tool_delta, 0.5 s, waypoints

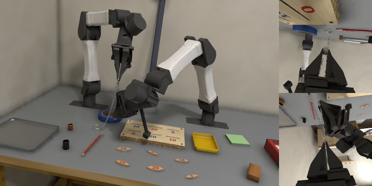R -57 225 832, -7 71 -70, 100 4 -6, 4. L -56 380 828, -74 41 54, -60 -3 -80, 15. Camera 464, 3 32 95, 100 -9 0

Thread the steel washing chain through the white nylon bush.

R499504506500499500496 L500500500500500500496
